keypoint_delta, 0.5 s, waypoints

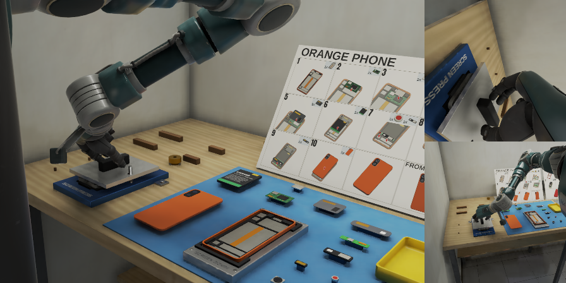R -204 353 946, 40 77 50, -76 -2 65, 42, tips 15 18 124, 24 75 125, 6 75 126, -10 41 64, -22 40 57. Base. Camera 409, 0 31 95, 100 -1 0

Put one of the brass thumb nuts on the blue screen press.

R522461521490516480490510493t500500500i500500500m500500500r500500502l501499502 B500499500
